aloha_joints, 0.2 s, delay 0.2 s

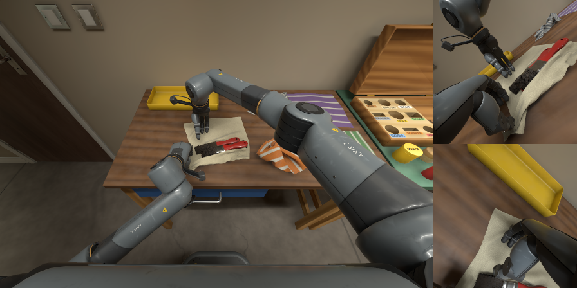R joints 77 11 -69 37 -107 76 -140, 604 76 881, -49 0 -87, 87 0 -49, 50, tips 16 13 124, 26 79 125, 6 80 125, -16 80 121. L joints -3 31 -43 127 -20 -71 55, 471 112 873, 24 0 -97, -97 -1 -24, 35, tips 17 -21 123, 26 -72 125, 6 -73 125, -15 -73 121. Torso joints 668. Base. Head 0 52. Camera 124 0 1416, 62 0 -79, 0 -100 0
[-0.048, 0.537, -0.756, 2.224, -0.347, -1.242, 0.958, 0.36, 0.017, -0.021, 0.123, 0.026, -0.072, 0.125, 0.006, -0.073, 0.125, -0.015, -0.073, 0.121, 1.350, 0.196, -1.201, 0.651, -1.874, 1.332, -2.437, 0.52, 0.016, 0.013, 0.124, 0.026, 0.079, 0.125, 0.006, 0.080, 0.125, -0.016, 0.080, 0.121, 0.668, 0.000, 0.000, 0.000, 0.002, 0.907]

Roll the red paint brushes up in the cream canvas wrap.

[-0.058, 0.539, -0.759, 2.228, -0.348, -1.243, 0.958, 0.42, 0.016, -0.016, 0.124, 0.026, -0.072, 0.125, 0.006, -0.072, 0.125, -0.014, -0.073, 0.121, 1.350, 0.186, -1.200, 0.632, -1.872, 1.331, -2.447, 0.56, 0.017, 0.014, 0.124, 0.027, 0.086, 0.125, 0.006, 0.080, 0.125, -0.016, 0.080, 0.121, 0.667, 0.000, 0.000, 0.000, 0.004, 0.906]
